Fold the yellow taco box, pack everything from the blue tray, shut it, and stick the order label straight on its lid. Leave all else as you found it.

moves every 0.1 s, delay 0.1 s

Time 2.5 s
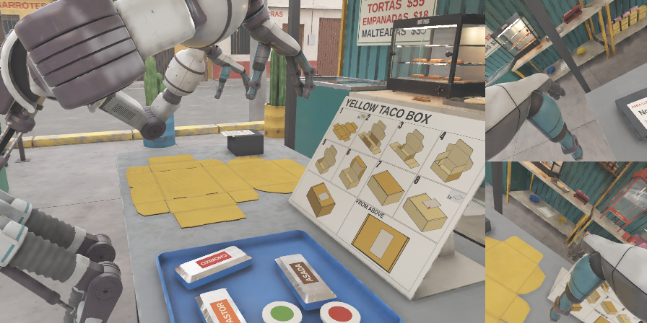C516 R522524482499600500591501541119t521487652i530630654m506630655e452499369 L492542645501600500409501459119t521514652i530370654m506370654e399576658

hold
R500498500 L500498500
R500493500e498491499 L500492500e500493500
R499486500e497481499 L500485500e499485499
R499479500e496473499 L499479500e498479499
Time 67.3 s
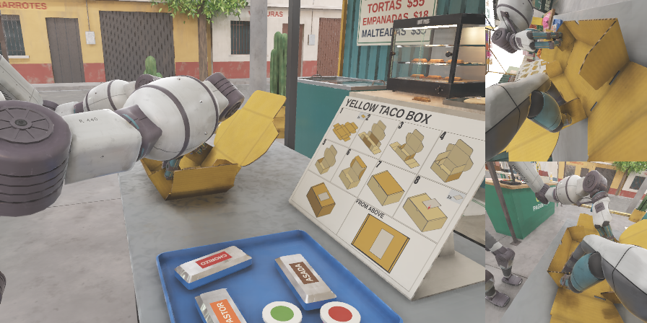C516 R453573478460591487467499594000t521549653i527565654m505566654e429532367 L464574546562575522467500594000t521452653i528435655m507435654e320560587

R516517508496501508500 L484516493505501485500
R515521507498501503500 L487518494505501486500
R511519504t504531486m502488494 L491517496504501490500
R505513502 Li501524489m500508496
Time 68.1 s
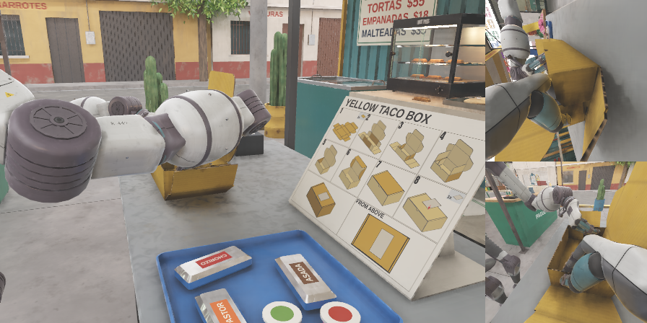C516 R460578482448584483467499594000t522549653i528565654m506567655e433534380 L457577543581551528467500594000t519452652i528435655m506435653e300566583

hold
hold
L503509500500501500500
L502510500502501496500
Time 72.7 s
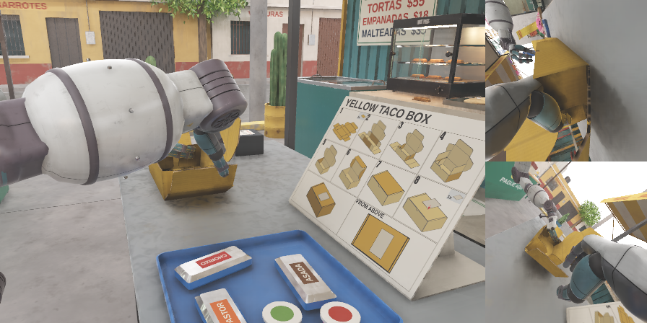C516 R486555442521587545469462587046t521525653i530591654m506592654e402523325 L457577543588536531466500594000t520452652i528435655m506435654e294569578

R502502502
R502503502
hold
hold
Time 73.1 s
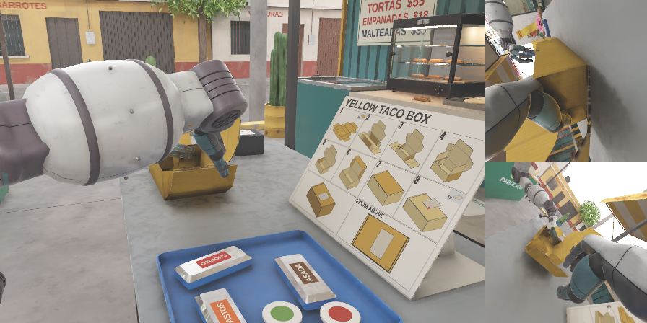C516 R486556442521587545469462587046t521525653i530591654m506592654e402523325 L457577543588536531466500594000t520452652i528435655m506435654e294569578

hold
R504517503503500499500
R508532505506500498500t500499500i500501500m500501500
R509539506507500498500t500497500i500503500m500503500
R508536506507500497500t500499500i500501500m500501500
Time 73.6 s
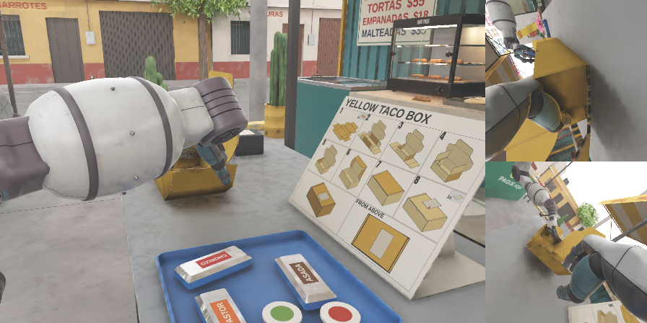C516 R488562443522584549469459586047t521525653i530592654m506592654e401528327 L457577543588536531466500594000t520452652i528435655m506435654e294569578

R501529514505500499500t500496500i500503500m500503500e494521512
R494520523503501500500t500499500i500501500m500501500e498515510
R492508527504501501500t500495500i500504500m500505500e499512510
R490501528505500502500t500493500i500507500m500508500
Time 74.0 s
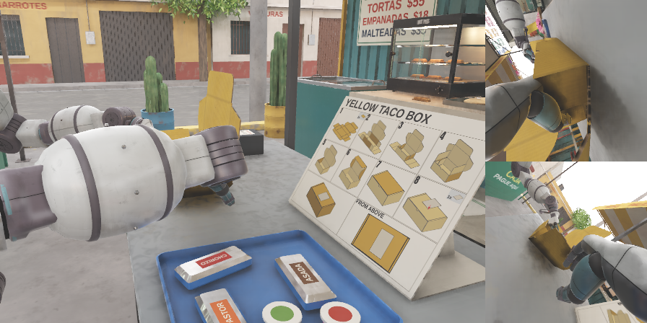C516 R488574449524579556468452582053t521521653i530595654m506594655e399538333 L457577543588536531466500594000t520452652i528435655m506435654e294569578

R491495528505500502500t500493500m500509500
R490495529505500502500m500508500
R490494529505500502500
R489495530504500502500e502509511
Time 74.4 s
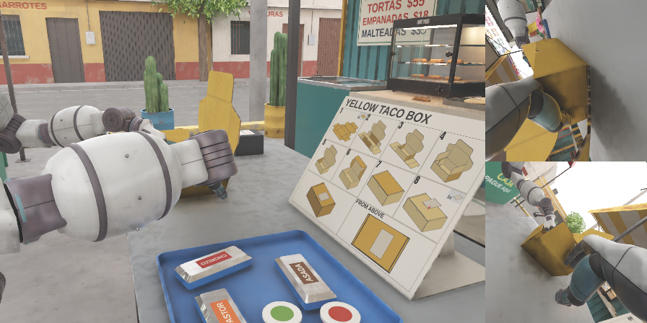C516 R483572462522576562470445578067t521515653i530601654m506603654e398543338 L457577543588536531466500594000t520452652i528435655m506435654e294569578

R490497530504500502500m500501500e502509511
R490498530504500501500t500503500i500498500m500499500e501511513
R489500531503500500500t500504500i500497500m500495500e500511513
R489501531501501499500t500505500i500496500m500493500e502508511
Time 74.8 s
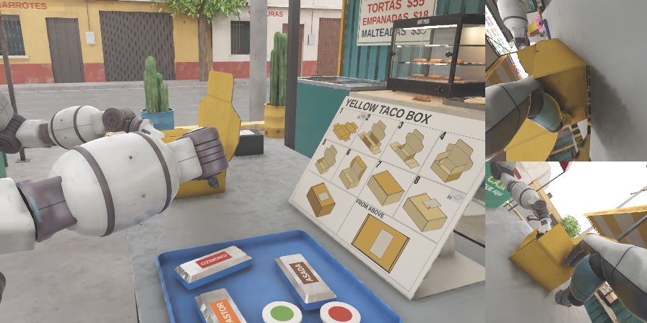C516 R478570475520572566471440574068t521515653i530600654m506606655e399548343 L457577543588536531466500594000t520452652i528435655m506435654e294569578

R489505531496502497500t500504500i500498501m500495500e508500507
R490508529491502494500t500504500m500495500e514490503
R493510521487502491500m500495500e518482499
R496513513484502489500i501497500m500499500e519480497
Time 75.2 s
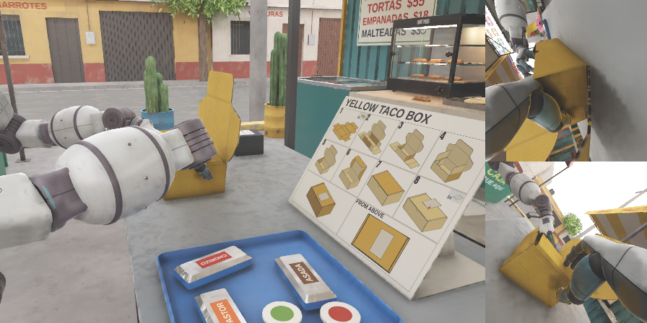C516 R473571487525574562470445578057t521520653i529596655m506599655e402548347 L457577543588536531466500594000t520452652i528435655m506435654e294569578

R497516507484502488500t500504499i501496499m500500499
R499518503485503488500t500506499i500494499m500498499
R500517501486502488500
R501514500488501489500
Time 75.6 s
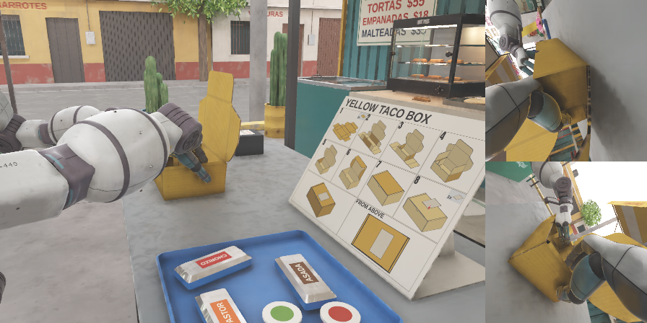C516 R472577490541581543466470589049t521524653i530592654m506596654e409541346 L457577543588536532466500594000t520452652i528435655m506435654e294570578

R502513498489501490500t500503500i500497500m500498500
R502513497490501491500m500498500
R506513496492501491500t500502500i500497500
R509514495493501492500t500503500i500496500m500497501
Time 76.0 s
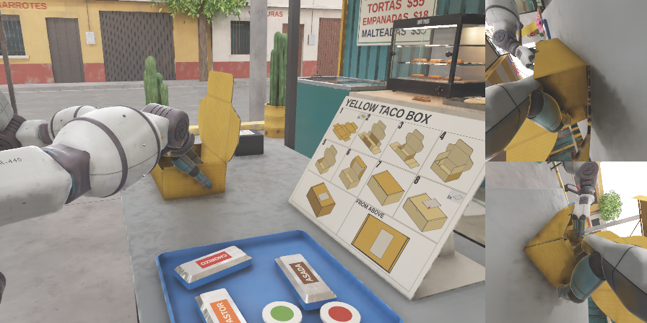C516 R473582489554579529464491593042t522528653i529589654m506593654e410541347 L457577543588536532466500594000t520452652i528435655m506435654e294570578

R507510496t500504499i500495499m500497500
R504505498498500499500t500505499i500494499
Rt500506499i501492499m500497499
Rt500505499m500497500
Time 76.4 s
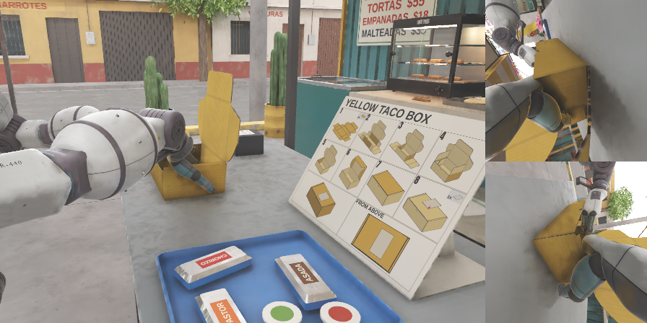C516 R475585487560576524464499593037t522532652i529589654m506590654e410542348 L457577543588536532466500594000t520452652i528435655m506435654e294570578

Rt500505499i500491499
Rt500505500i500490499m500497500
R503503499t501505499i500490498m500497499
Rt501506499i500489498m500496499
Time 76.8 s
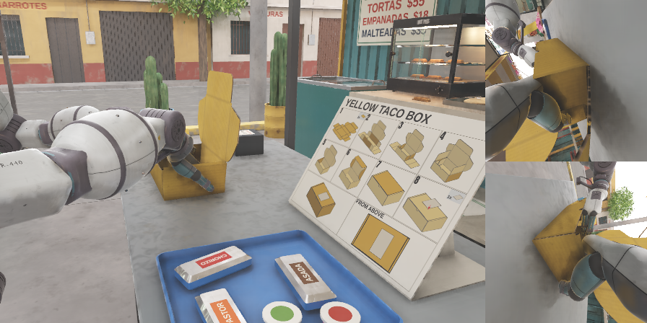C516 R475585487560576524464499593028t522538651i530586654m506587654e410542348 L457577543588536532466500594000t520452652i528435655m506435654e294570578

Rt501506499i500488498m500496500
Rt500505499i500488498m500497500
Rt500506499i500487497m500497500
Rt500508498i500487497m500496499
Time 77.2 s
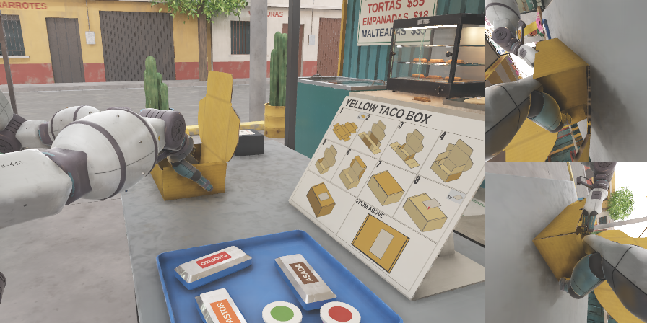C516 R475585487560576524464499593019t523543650i530582654m506582653e410542348 L457577543588536532466500594000t520452652i528435655m506435654e294570578

Rt501508498i499486497
Rt501509497i499486496m500496499
Rt501510497i499485496m500496499
Rt502511497i500485496
